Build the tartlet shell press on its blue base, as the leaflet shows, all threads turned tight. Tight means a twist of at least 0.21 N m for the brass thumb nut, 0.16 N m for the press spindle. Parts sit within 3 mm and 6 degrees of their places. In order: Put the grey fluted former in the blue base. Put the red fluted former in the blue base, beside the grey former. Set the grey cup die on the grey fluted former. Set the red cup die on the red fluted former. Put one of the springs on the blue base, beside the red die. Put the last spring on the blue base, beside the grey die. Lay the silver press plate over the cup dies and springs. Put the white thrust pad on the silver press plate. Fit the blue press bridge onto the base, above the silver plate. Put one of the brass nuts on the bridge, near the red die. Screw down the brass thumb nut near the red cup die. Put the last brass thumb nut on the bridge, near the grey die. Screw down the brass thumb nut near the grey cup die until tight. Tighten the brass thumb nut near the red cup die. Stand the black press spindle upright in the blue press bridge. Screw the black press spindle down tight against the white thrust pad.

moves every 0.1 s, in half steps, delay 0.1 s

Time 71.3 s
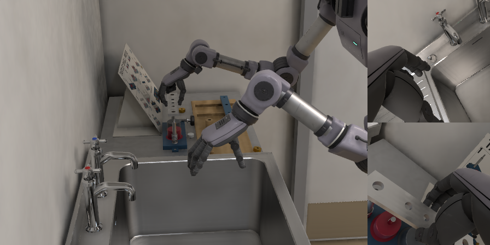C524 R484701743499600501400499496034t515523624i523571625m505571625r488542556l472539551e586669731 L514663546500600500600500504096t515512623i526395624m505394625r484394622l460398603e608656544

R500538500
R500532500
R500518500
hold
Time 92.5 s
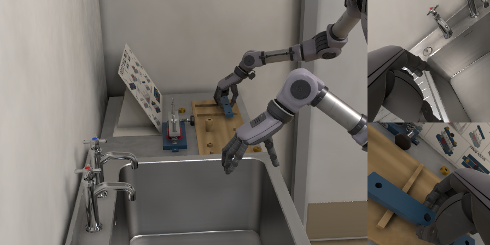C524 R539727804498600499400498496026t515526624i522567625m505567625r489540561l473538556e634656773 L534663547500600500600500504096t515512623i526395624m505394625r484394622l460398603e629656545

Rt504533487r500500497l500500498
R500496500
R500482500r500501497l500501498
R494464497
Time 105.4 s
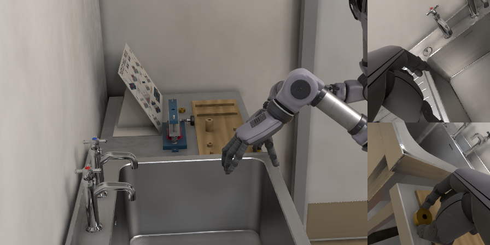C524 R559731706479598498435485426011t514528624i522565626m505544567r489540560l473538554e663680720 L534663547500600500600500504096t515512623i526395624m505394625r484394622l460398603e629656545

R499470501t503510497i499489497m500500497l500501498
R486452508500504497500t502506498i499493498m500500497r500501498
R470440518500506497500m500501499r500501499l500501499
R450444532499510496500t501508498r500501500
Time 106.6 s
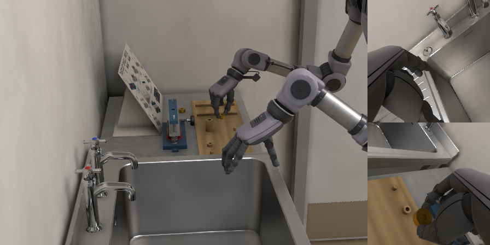C524 R524703730493600500415494447012t514528624i522565626m505545563r488543556l472540551e625675738 L534663547500600500600500504096t515512623i526395624m505394625r484394622l460398603e629656545

R427462551499518493500
R433464546500516494500
R440468541500514494500
R456476529501510496500
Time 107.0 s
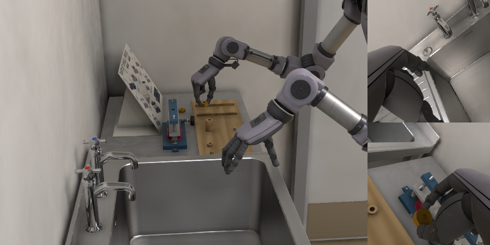C524 R509696740499600500409499458012t514528624i522565626m505545563r488543556l472540551e608667740 L534663547500600500600500504096t515512623i526395624m505394625r484394622l460398603e629656545

R471484519500506497500
R487494510t503510497i499490497
R497498503t503512497i499489497
R501500499501500501500t503513497i499488497
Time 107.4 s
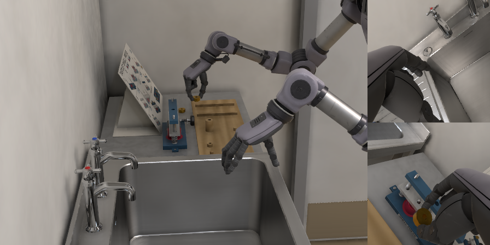C524 R505693743500600500408500460013t515528624i522565626m505545563r488543556l472540551e603665740 L534663547500600500600500504096t515512623i526395624m505394625r484394622l460398603e629656545

hold
Rt502512497 B500499501
B499493509
B498482525
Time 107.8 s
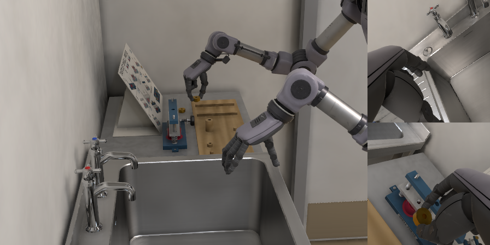C524 R505694743500600500408500460012t515528624i522566626m505545563r488543556l472540551e604665740 L535662547500600500600500504096t515512623i526395624m505394625r484394622l460398603e629656545

B496469541
B495459554
B494453563
B494451565
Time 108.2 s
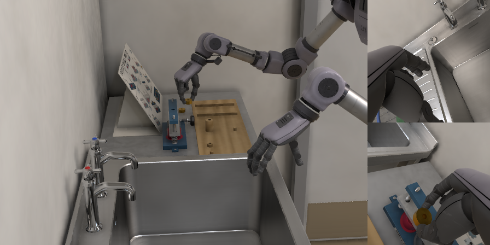C524 R494694734500600500416500446012t515528624i522566626m505545563r488543556l472540551e592665747 L555663545500600500598500520096t515512623i526395624m505394625r484394622l460398603e649656559

B495454561
B495461553
B496469542
B498482524
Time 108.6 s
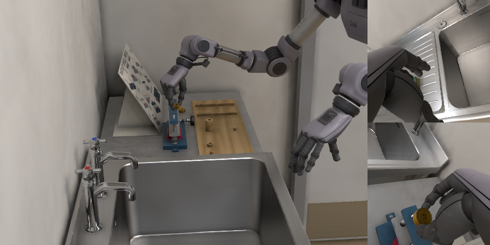C524 R485693724500600501426500433012t515528624i522566626m505545563r488543556l472540551e579665753 L576663548500600500593500536096t515512623i526395624m505394625r484394622l460398603e666656576

hold
hold
hold
hold
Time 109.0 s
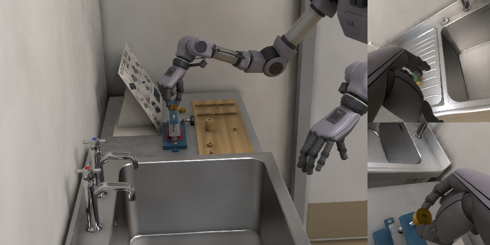C524 R484694722500600500427500432012t515528624i522566626m505545563r488543556l472540551e578665753 L578662548500600500593500538096t515512623i526395624m505394625r484394622l460398603e667656578

hold
hold
R500508500
R499514499
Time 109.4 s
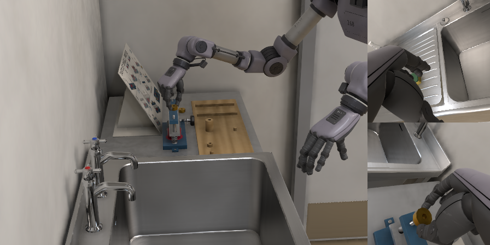C524 R484694723500600500427500432012t515528624i522566626m505545563r488543556l472540551e578665753 L578663548500600500593500537096t515512623i526395624m505394625r484394622l460398603e667656578

R499518499
R499516499
R500516500
R500514500
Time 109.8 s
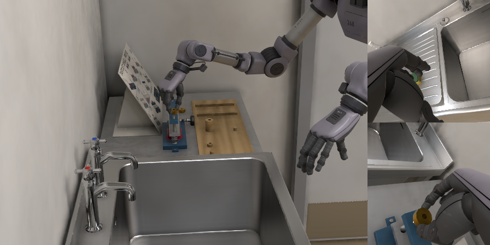C524 R484698722500600500427500432012t515528624i522566626m505545563r488543556l472540551e578666752 L578663548500600500593500538096t515512623i526395624m505394625r484394622l460398603e667656578

R500514500
R500512500
R500508500
hold
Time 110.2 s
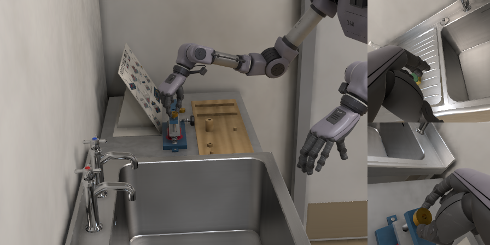C524 R484700722500600500427500432012t515528624i522566626m505545563r488543556l472540551e579666752 L578663548500600500593500538096t515512623i526395624m505394625r484394622l460398603e667656578

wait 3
R503500500
hold
R503502500
hold
hold
Rt501506499i499493498
Rt501500500i500499500
Rt500499500i500501500
hold
Rt500499500i500501500
Rt500499500
Rt500495500i500504500m500500501
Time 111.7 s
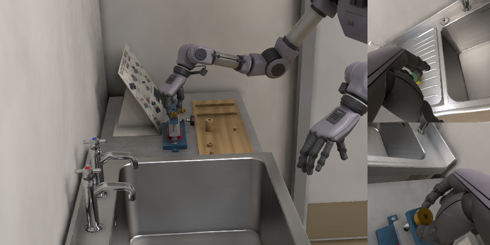C524 R484701722500600500427500432015t514527624i522568626m505545563r488543556l472540551e579666752 L578663548500600500593500538096t515512623i526395624m505394625r484394622l460398603e667656578

Rt501492500i501508499m500499505r500498505l500499504
Rm500499506r500497506l501497505
Ri500503499m500500506r500498508l501498506
Rt500498500m500500506l500499504
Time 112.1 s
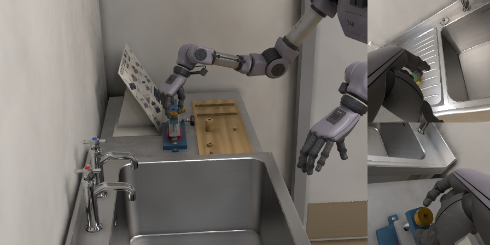C524 R484701722500600500427500432026t515519624i523576626m505544569r489540562l473538556e579666752 L578663548500600500593500538096t515512623i526395624m505394625r484394622l460398603e667656578

Ri500499500m500499505r500500504l500500503
Rl500500502
hold
Rm500500501
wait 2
R503500511499500501500
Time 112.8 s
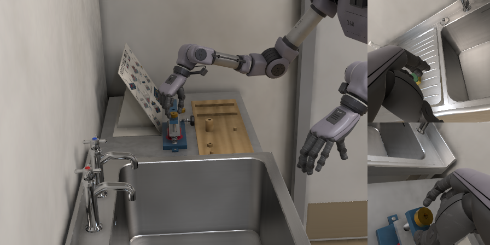C524 R484701722500600500427500432026t515518624i523575625m505543574r489540566l473538559e579666752 L578663548500600500593500538096t515512623i526395624m505394625r484394622l460398603e667656578

R507500524496500501500
R502500531
R497500534
R502500537i500495500
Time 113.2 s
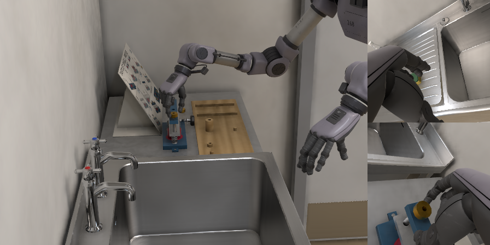C524 R485701727499600498427498432028t515518624i523580626m505544574r489540566l473538559e580666758 L578662548500600500593500538096t515512623i526395624m505394625r484394622l460398603e667656578

R512502533i499493499
R522502523i499491499
R528502509i499491499
R530502496i500494499
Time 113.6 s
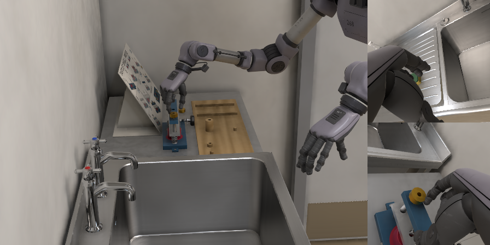C524 R486700733499600499427498432027t515518624i523576626m505544574r489540566l473538559e582666763 L578663548500600500593500537096t515512623i526395624m505394625r484394622l460398603e667656578

R526502483i500497500
R516500473i500502501
R510502465
R499502465i501507501
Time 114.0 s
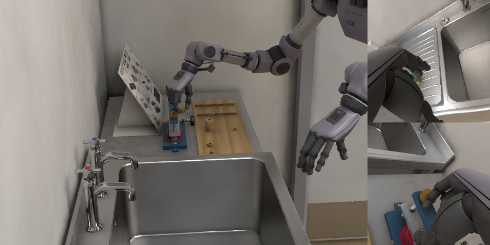C524 R492701729499600498427498432022t515518624i522567625m505544574r489540566l473538559e587669762 L578663548500600500593500537096t515512623i526395624m505394625r484394622l460398603e667656578

R488500467i501510501
R478500477i501512501
R470500490i501512501
R470498504i501508501
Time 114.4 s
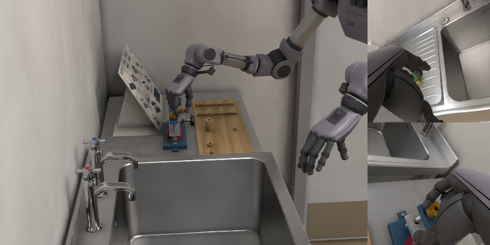C524 R490701723499600498427498431026t515518624i523574625m505544574r489540566l473538559e583668756 L578663548500600500593500538096t515512623i526395624m505394625r484394622l460398603e667656578

R473498518
R481500527i500497500
R491500531i500494499
R504500533
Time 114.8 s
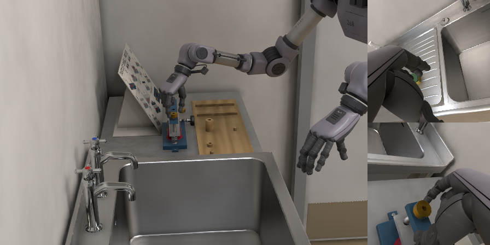C524 R485701727499600498427498432029t515518624i523580626m505544574r489540566l473538559e580666758 L578662548500600500593500538096t515512623i526395624m505394625r484394622l460398603e667656578

R514502531i499493499
R521502524i499491499
R528502512i499490499
R530504493i499493500
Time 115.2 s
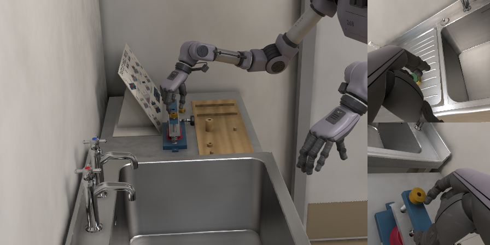C524 R487701733499600499427498432026t515518624i523575625m505544574r489540566l473538559e583666765 L578663548500600500593500537096t515512623i526395624m505394625r484394622l460398603e667656578

R526502483i500499500
R517500472i500503501
R510502465i501505501
R501502463i501507501
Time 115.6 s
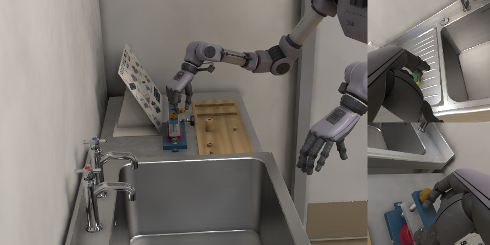C524 R492701729499600498427498432022t515518624i522567625m505544574r489540566l473538559e587669762 L578663548500600500593500537096t515512623i526395624m505394625r484394622l460398603e667656578

R489500466i501510501
R478500474i501513502
R469498488i501512501
R470498504i501508501
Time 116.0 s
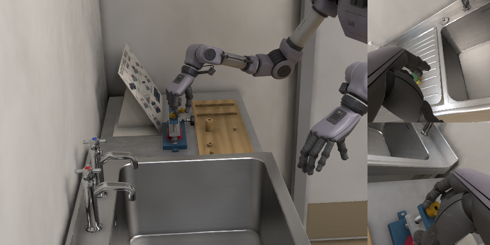C524 R490701723499600498427498431026t515518624i523576626m505544574r489540566l473538559e583668756 L578663548500600500593500538096t515512623i526395624m505394625r484394622l460398603e667656578

R474500517i500501500
R483502525i500496500
R491500531i500495499
R502500534i500494499
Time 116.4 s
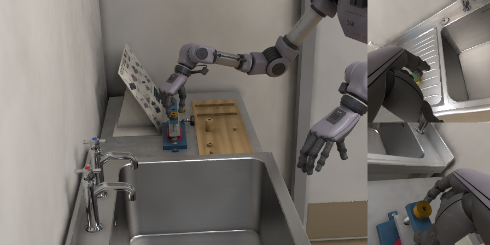C524 R485701727499600498427498432029t515518624i523580626m505544574r489540566l473538559e580666758 L578662548500600500593500538096t515512623i526395624m505394625r484394622l460398603e667656578

R512502533i499493499
R522502523i499491499
R530502510i499491499
R531502495i499493499
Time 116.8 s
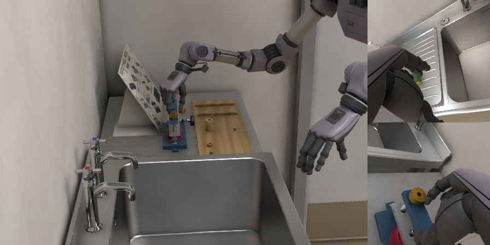C524 R487701733499600499427498432026t515518624i523575625m505544574r489540566l473538559e583666765 L578663548500600500593500537096t515512623i526395624m505394625r484394622l460398603e667656578

R527502482i500497500
R516500473i500501501
R509502466i500504501
R499502465i501507501
